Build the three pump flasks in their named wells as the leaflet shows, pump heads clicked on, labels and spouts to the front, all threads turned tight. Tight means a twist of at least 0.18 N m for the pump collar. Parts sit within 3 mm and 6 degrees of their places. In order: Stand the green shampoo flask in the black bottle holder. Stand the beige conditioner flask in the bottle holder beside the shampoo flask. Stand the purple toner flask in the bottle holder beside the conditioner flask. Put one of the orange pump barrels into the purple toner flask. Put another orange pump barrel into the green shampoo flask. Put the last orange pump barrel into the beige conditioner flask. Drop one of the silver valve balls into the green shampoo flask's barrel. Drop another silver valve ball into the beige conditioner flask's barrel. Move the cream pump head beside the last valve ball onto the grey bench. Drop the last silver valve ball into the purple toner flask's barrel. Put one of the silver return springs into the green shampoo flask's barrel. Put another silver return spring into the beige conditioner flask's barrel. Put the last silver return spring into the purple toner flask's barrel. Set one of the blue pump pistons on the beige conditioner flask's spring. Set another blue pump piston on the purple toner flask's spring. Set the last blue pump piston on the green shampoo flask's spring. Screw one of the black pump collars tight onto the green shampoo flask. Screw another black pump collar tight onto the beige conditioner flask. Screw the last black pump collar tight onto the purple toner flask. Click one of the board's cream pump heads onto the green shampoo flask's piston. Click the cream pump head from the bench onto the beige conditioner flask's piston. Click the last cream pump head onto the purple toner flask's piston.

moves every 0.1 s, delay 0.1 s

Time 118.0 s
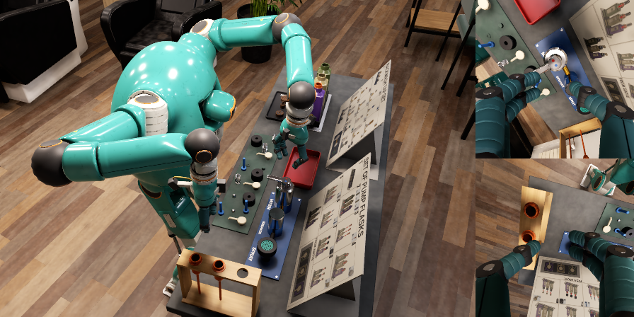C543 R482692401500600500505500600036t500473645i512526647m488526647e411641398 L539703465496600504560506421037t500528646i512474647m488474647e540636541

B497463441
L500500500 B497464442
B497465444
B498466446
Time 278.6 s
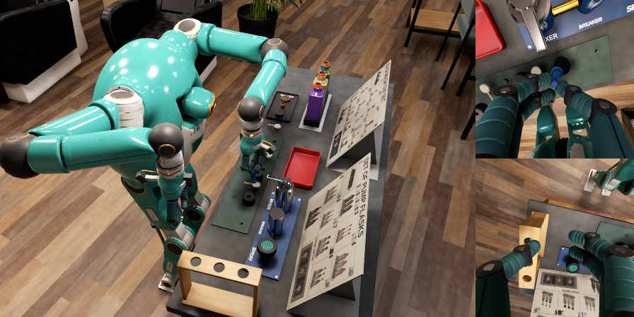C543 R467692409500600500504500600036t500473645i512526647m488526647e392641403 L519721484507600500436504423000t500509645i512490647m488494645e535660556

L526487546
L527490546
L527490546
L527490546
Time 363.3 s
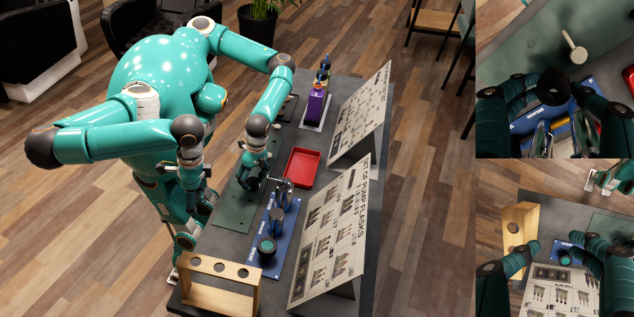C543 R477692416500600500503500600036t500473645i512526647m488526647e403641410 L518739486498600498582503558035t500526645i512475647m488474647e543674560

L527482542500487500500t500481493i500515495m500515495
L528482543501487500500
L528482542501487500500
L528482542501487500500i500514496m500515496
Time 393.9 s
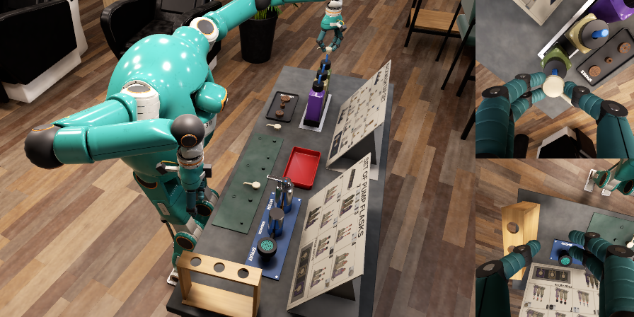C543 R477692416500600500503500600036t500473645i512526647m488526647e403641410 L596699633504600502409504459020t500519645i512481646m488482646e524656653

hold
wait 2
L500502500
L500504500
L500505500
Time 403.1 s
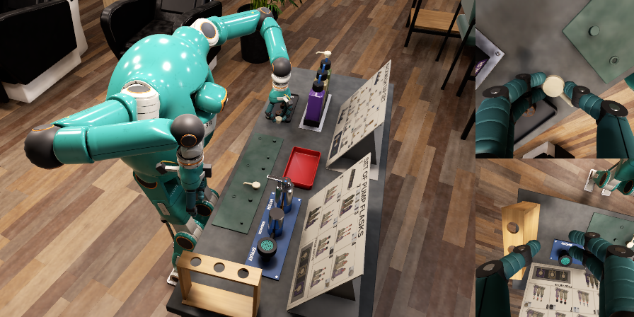C543 R477692416500600500503500600036t500473645i512526647m488526647e403641410 L545743579503600501409504458021t500519645i512481646m488482646e527673651

L515451511
L521454515500499500500
L526458519
L530462522501498500500
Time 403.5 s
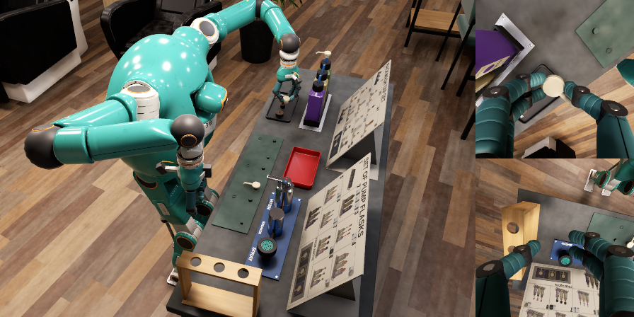C543 R477692416500600500503500600036t500473645i512526647m488526647e403641410 L552724585503600501410504457020t500519645i512481646m488482646e524664653

L533466525
L536469527500499500500
L537472527500499500500
L537473528
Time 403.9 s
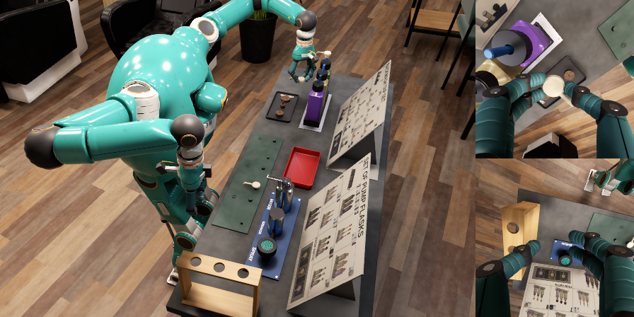C543 R477692416500600500503500600036t500473645i512526647m488526647e403641410 L569708598503600501411503455020t500519645i512481646m488482646e521656655

L537473528501498500500
L536474526
L532477523
L524482518
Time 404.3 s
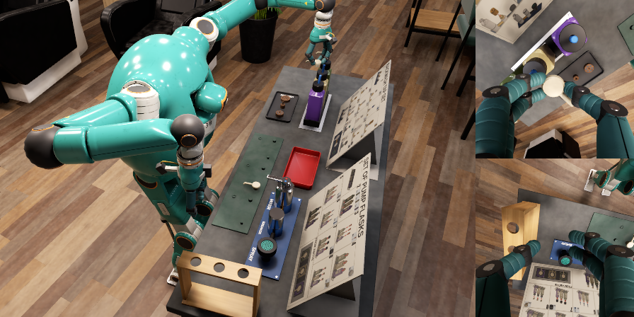C543 R477692416500600500503500600036t500473645i512526647m488526647e403641410 L584696609502600501412503453020t500519645i512481646m488482646e524655652

L517487513500499499500
L509494507
hold
hold
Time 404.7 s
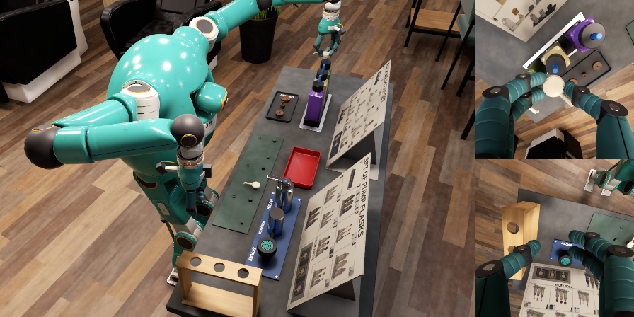C543 R477692416500600500503500600036t500473645i512526647m488526647e403641410 L589693613503600501412503452020t500519645i512481646m488482646e526655650

L500500500501500500500
hold
hold
L500506498500501500500
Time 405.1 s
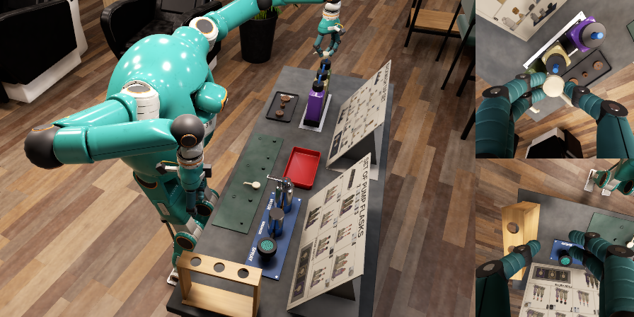C543 R477692416500600500503500600036t500473645i512526647m488526647e403641410 L589693613503600502412503452020t500519645i512481646m488482646e526655650

L501512496500503500500
L501514497
L501512498
L500507499
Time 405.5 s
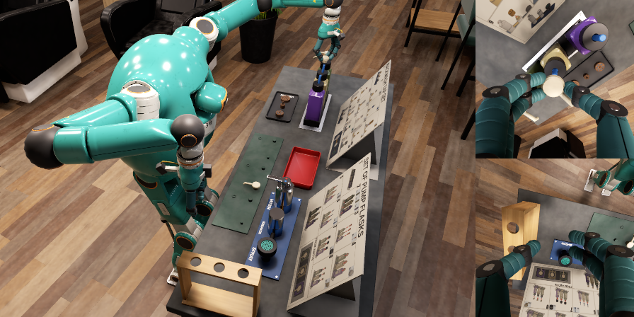C543 R477692416500600500503500600036t500473645i512526647m488526647e403641410 L589698612503600502411503455020t500519645i512481646m488482646e526657650

hold
L500500500499500500500
hold
hold
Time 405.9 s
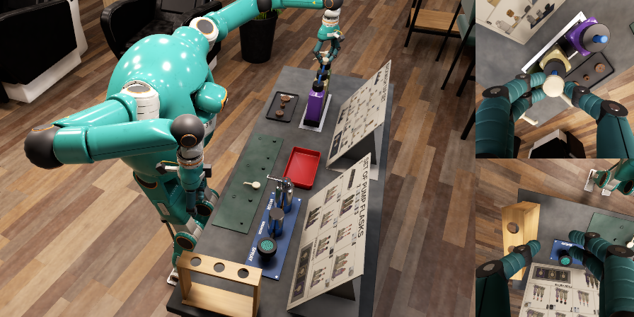C543 R477692416500600500503500600036t500473645i512526647m488526647e403641410 L589699612503600501411503455020t500519645i512481646m488482646e526657650

L500502500
L500504500
L500505500
L500505500
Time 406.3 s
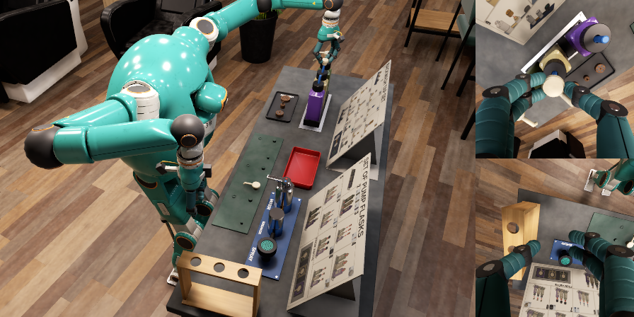C543 R477692416500600500503500600036t500473645i512526647m488526647e403641410 L589700612503600501411503455020t500519645i512481646m488482646e526658651

L500505500
L500505500
L500506500
L500507501
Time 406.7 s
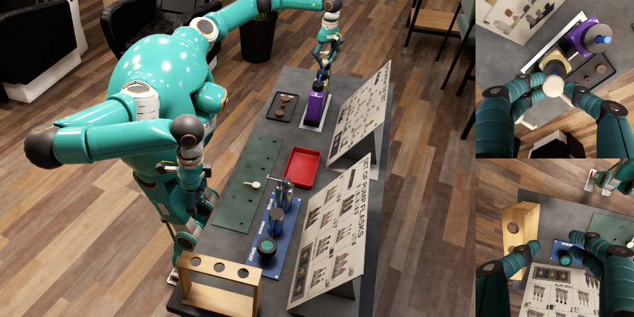C543 R477692416500600500503500600036t500473645i512526647m488526647e403641410 L589701611503600501411503455020t500519645i512481646m488482646e526658651

L500508501
L500509500
L500510500
L500511501
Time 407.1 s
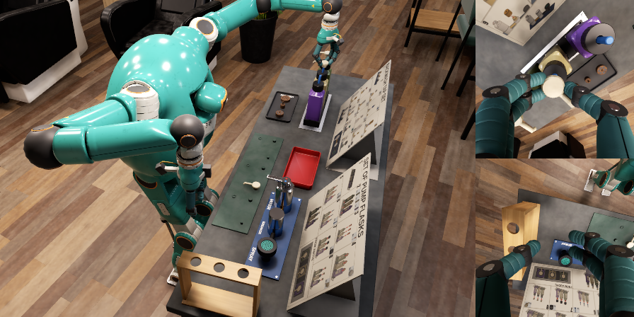C543 R477692416500600500503500600036t500473645i512526647m488526647e403641410 L589703611504600501411504455020t500519645i512481646m488482646e526658651

L499510502
L499506501499500500500
L499504501
L499502502499500500500
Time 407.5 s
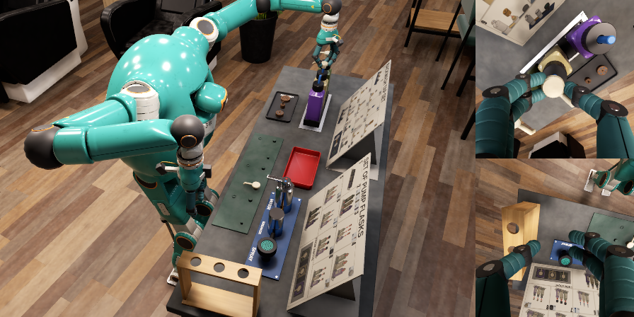C543 R477692416500600500503500600036t500473645i512526647m488526647e403641410 L589703612504600500411504455020t500519645i512481646m488482646e525658652

L500500501
L500499501
hold
hold
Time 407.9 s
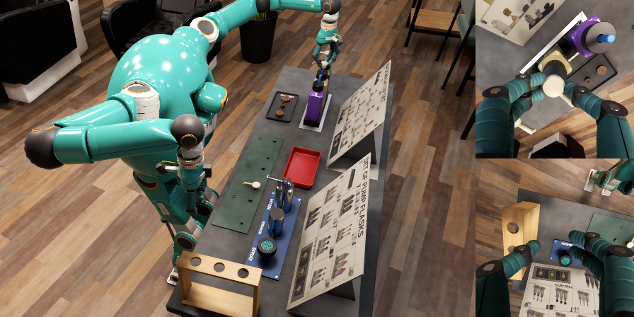C543 R477692416500600500503500600036t500473645i512526647m488526647e403641410 L589703612504600500411503455020t500519645i512481646m488482646e525658652

hold
Lt500492497i500507498m500506498
Lt500500499i500501500m500501500
L500499500t500501500i500499500m500499500
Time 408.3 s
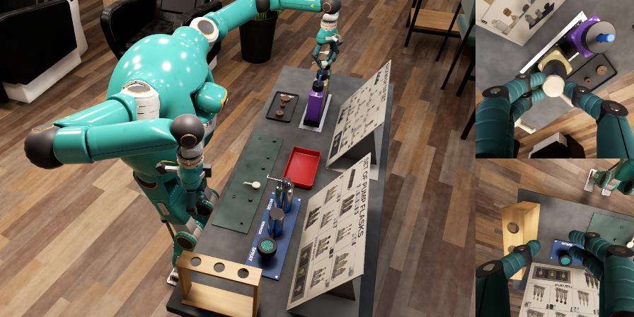C543 R477692416500600500503500600036t500473645i512526647m488526647e403641410 L589703612504600500411503455022t500520645i512481647m488481646e525658652

Lt500502500i500497500m500497500
Lt500503500i500496500m500496500
Lt500507500i500493500m500493500
hold
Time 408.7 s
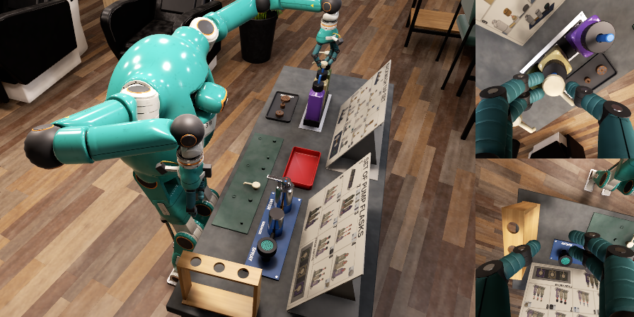C543 R477692416500600500503500600036t500473645i512526647m488526647e403641410 L589703612504600500411503455028t500523645i512478647m488478646e525658652

hold
Lm500498500
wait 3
L500490499m500499500
L499480497
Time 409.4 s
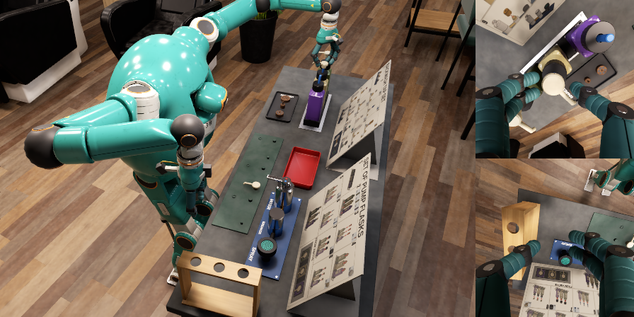C543 R477692416500600500503500600036t500473645i512526647m488526647e403641410 L589702612504600500411503455039t500529645i512473647m488473647e525658652

L495478491
L490483483500498500500e501490497
L483491472500494500500e503494496
L478500463500491500500
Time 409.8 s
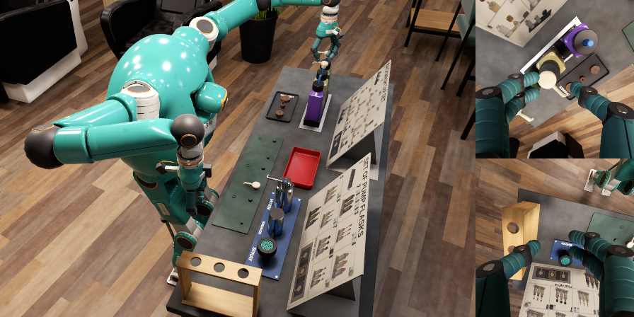C543 R477692416500600500503500600036t500473645i512526647m488526647e403641410 L586694608504600500411503454039t500529645i512473647m488472647e526655651

L475509457500489500500
L474513456500488501500
L474516456500488501500
L474518456500488501500
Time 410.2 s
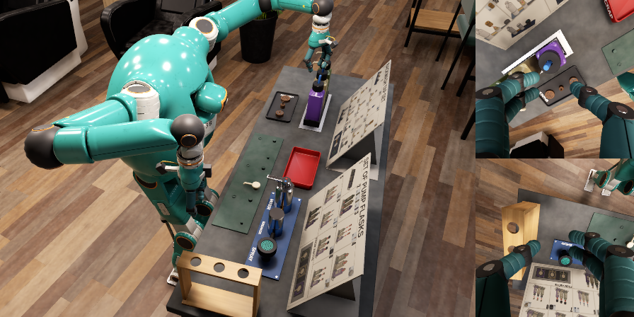C543 R477692416500600500503500600036t500473645i512526647m488526647e403641410 L575698588504600501421504438039t500529645i512473647m488472647e531657645

L474518456500488501500
L474518456500488500500
L474518456500488500500
L474518456500488501500e518509470
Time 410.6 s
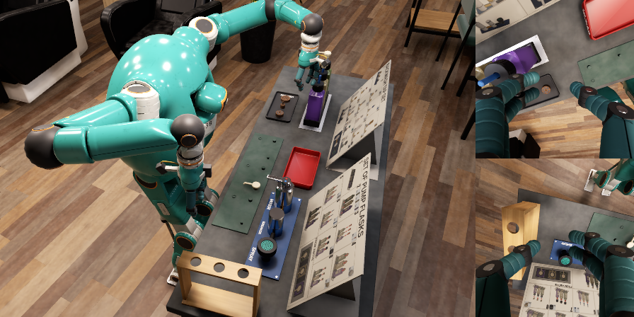C543 R477692416500600500503500600036t500473645i512526647m488526647e403641410 L563706568504600502434504425039t500529645i512473647m488472647e539663635

L474518457500488501500
L474518457500488500500
L474518456499488500500
L475517456499488500500
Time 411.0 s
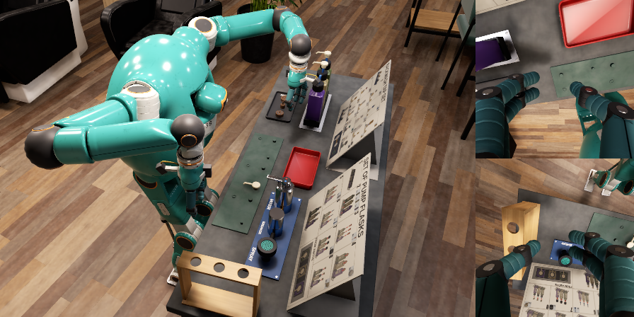C543 R477692416500600500503500600036t500473645i512526647m488526647e403641410 L552714548503600503448504414039t500529645i512473647m488472647e547668618

L474518457500488500500
L474518457500488500500
L474518456500488501500
L474518456500488501500
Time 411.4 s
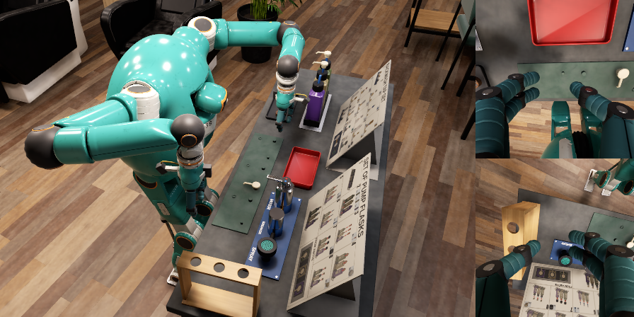C543 R477692416500600500503500600036t500473645i512526647m488526647e403641410 L541722529502600504465504406039t500529645i512473647m488472647e550674597

L475518457500488500500
L475518457499488500500
L474519457499488500500
L475521459500488500500
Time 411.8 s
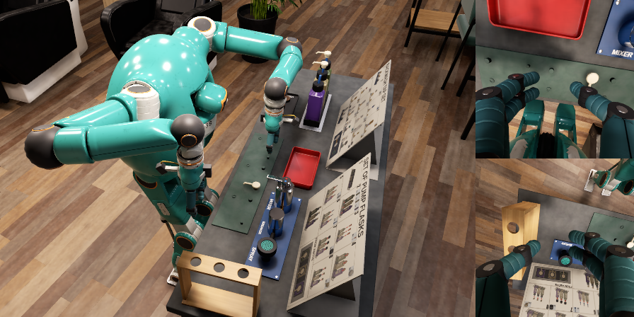C543 R477692416500600500503500600036t500473645i512526647m488526647e403641410 L530730509501600504483504401039t500529645i512473647m488472647e548679576

L478523463500489500500
L482524469499490500500
L488522481499494500500
L494518492
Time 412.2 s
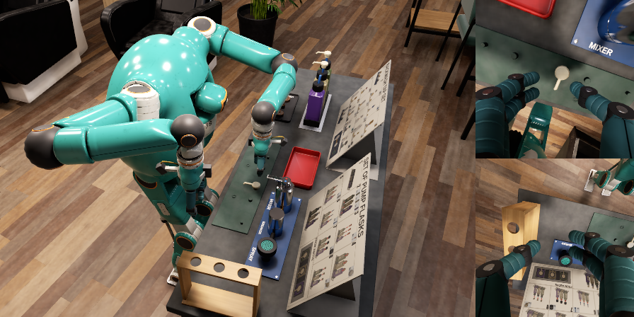C543 R477692416500600500503500600036t500473645i512526647m488526647e403641410 L521740494500600504499504400039t500529645i512473647m488472647e542685563

L499511497
L500504500
hold
hold
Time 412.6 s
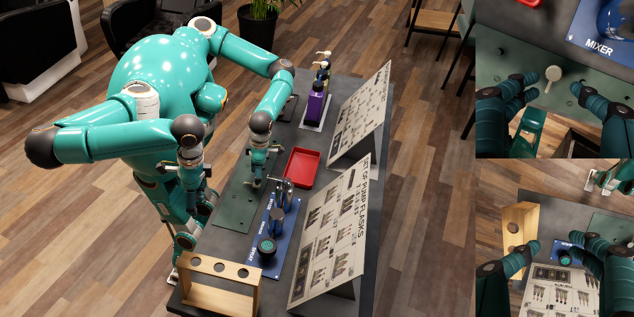C543 R477692416500600500503500600036t500473645i512526647m488526647e403641410 L520744493500600504500504400039t500529645i512473647m488472647e542686562

L500507500
L500515501
L499521501
L499523501
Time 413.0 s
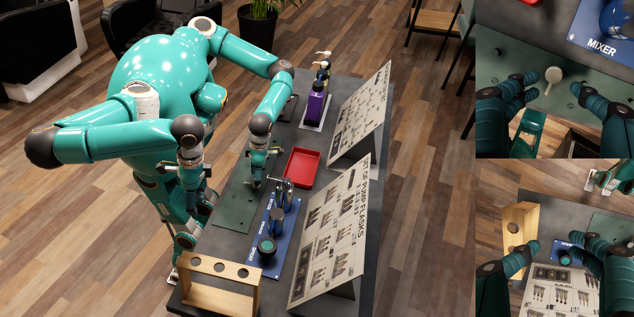C543 R477692416500600500503500600036t500473645i512526647m488526647e403641410 L520749493500600504500504400039t500529645i512473647m488472647e541689563

L500520500
L500514500
L500507500
hold
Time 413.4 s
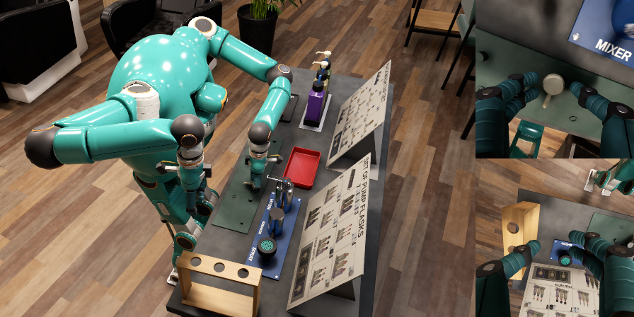C543 R477692416500600500503500600036t500473645i512526647m488526647e403641410 L520756493500600504499504400039t500529645i512473647m488472647e540692563

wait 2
Lt500496500i500505500m500505500
hold
L500500500500499500500t500496500i500505500m500505500
Lt500496500i500505500m500505500
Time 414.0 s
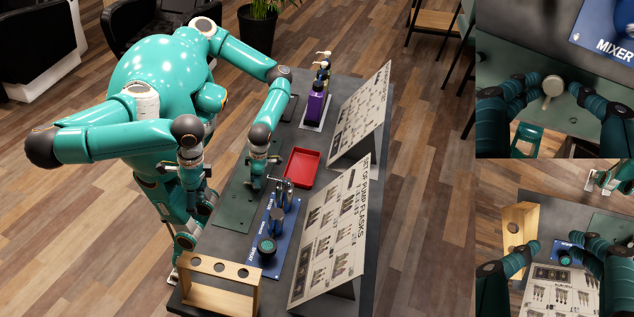C543 R477692416500600500503500600036t500473645i512526647m488526647e403641410 L520756493500600504500504400033t500526645i512476647m488475647e540692563

Lt500496500i500505500m500505500
Lt500496500i500505500m500505500
Lt500496500i500505500m500505500
Lt500498499i500502499m500502499
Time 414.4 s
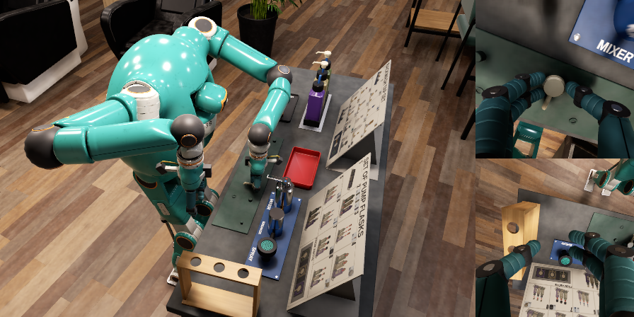C543 R477692416500600500503500600036t500473645i512526647m488526647e403641410 L520756493500600504500504400024t500522645i512481647m488481647e540692563

Lt500492497i500507497m500507497
Lt500485494i500512495m500511495
Lt500483494i500513496m500512496
hold
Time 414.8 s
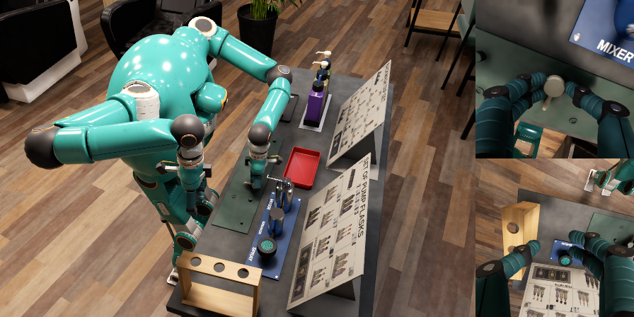C543 R477692416500600500503500600036t500473645i512526647m488526647e403641410 L520756493500600504500504400021t500520645i512482646m488482646e540693563

Li500513496
Li500513495m500512496
Lt500485494
L501494501
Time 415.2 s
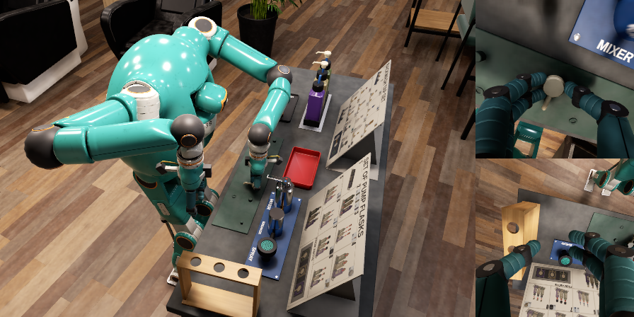C543 R477692416500600500503500600036t500473645i512526647m488526647e403641410 L520756493500600504500504400021t500520645i512482646m488482646e540693563

L502485503
L506477510
L513473520
L519473530
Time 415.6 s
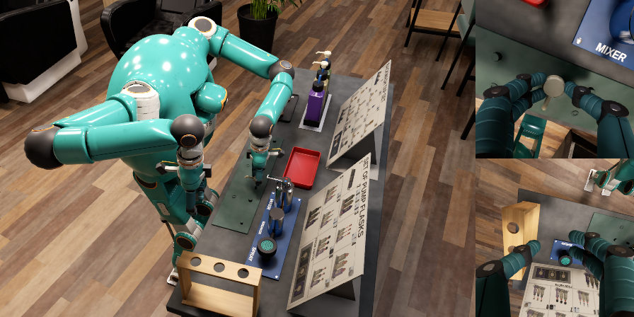C543 R477692416500600500503500600036t500473645i512526647m488526647e403641410 L523747498500600503500503400021t500520645i512482646m488482646e543688568

L523475536500500500500
L525477539
L526478540
L526478540
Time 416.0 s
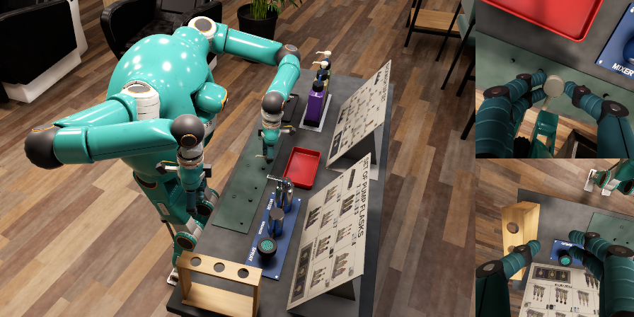C543 R477692416500600500503500600036t500473645i512526647m488526647e403641410 L533737515500600503500503400021t500520645i512482646m488482646e549681586

L526477539
L526477539
L525478540
L525478540501499500500
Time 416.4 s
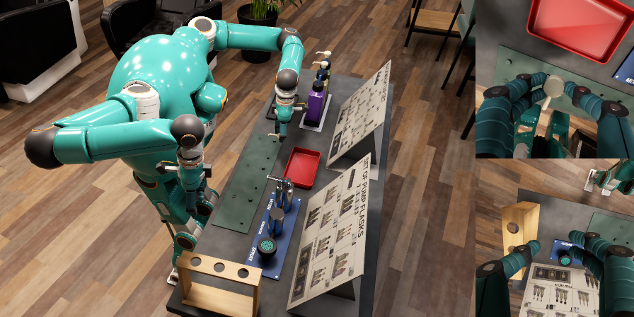C543 R477692416500600500503500600036t500473645i512526647m488526647e403641410 L545726533500600503500503400020t500520645i512482646m488482646e549674605

L526478539
L526477539
L526477540
L525478540
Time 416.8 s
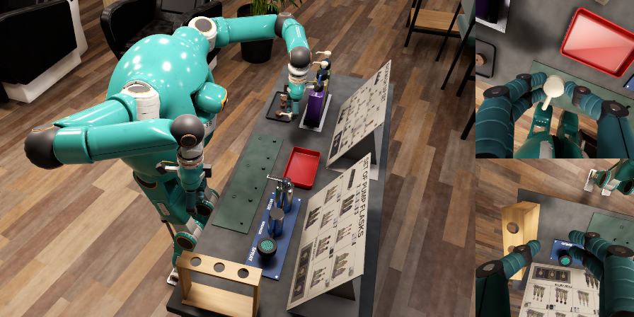C543 R477692416500600500503500600036t500473645i512526647m488526647e403641410 L554717548500600503501503400020t500520645i512482646m488482646e547668618

L525478540
L526478539
L526478539
L526477540500499500500
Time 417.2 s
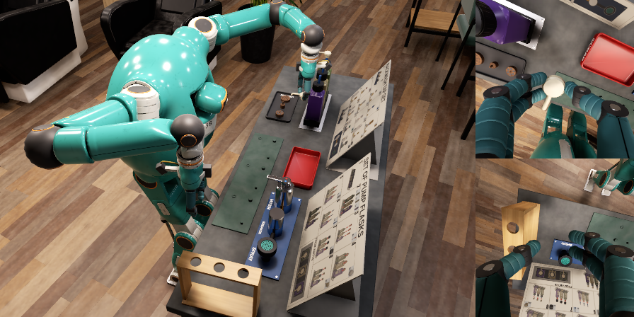C543 R477692416500600500503500600036t500473645i512526647m488526647e403641410 L567706568500600503501503400020t500520645i512482646m488482646e539661634

L526477540
L525478538
L523480536
L520483530
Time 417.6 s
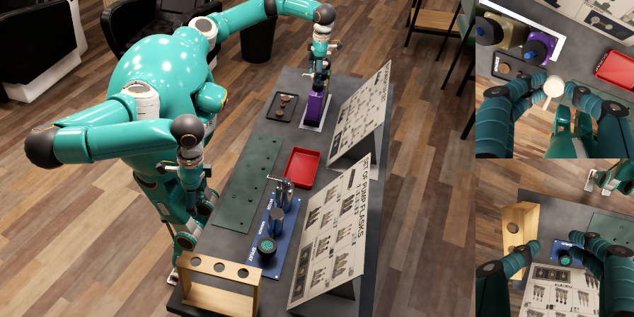C543 R477692416500600500503500600036t500473645i512526647m488526647e403641410 L577697585500600503502503400020t500520645i512482646m488482646e534656642

L515487522
L509492513
L503497505
hold
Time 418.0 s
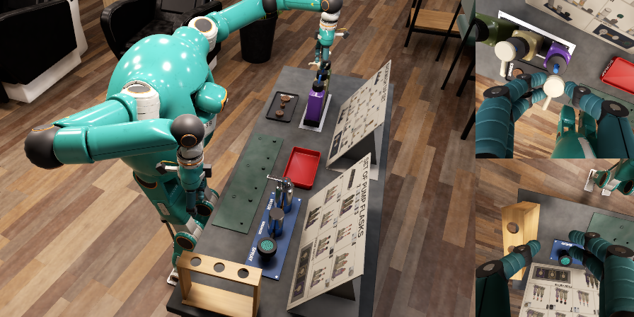C543 R477692416500600500503500600036t500473645i512526647m488526647e403641410 L582693592500600503502503400020t500520645i512482646m488482646e533655643

hold
L502507499
L503513498
L503515498
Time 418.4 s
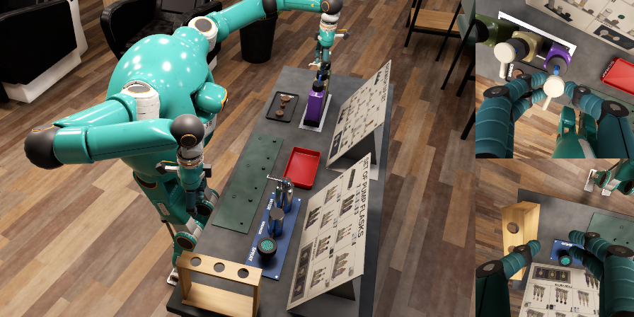C543 R477692416500600500503500600036t500473645i512526647m488526647e403641410 L582696592500600504502504400020t500520645i512482646m488482646e533656642

L502512499
L500506500
L500502500
hold
